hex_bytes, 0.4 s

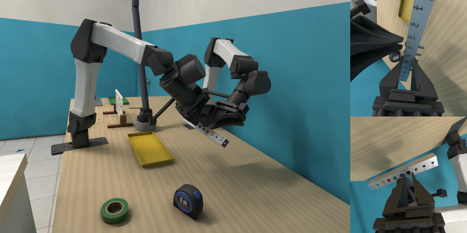R 82 229 621, 65 61 45, -39 -23 89, 17. L 127 238 615, -53 75 -41, 61 67 43, 25. Camera 384, 2 33 94, 100 -8 0

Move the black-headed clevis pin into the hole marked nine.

8077F78347FC805816C727FF800800800800800CE6
